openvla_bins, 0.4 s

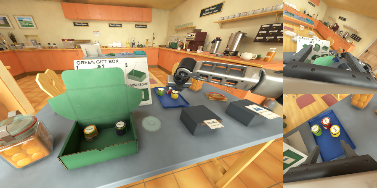R 193 -27 573, 8 36 93, 99 6 -11, 69. L -275 -143 128, 44 -38 82, 88 -1 -48, 110. Base. Head -12 29. Camera 1183, 0 -87 -49

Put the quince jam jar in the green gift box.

155 110 165 127 136 133 160 128 128 128 128 128 128 255 128 128 128 128 128
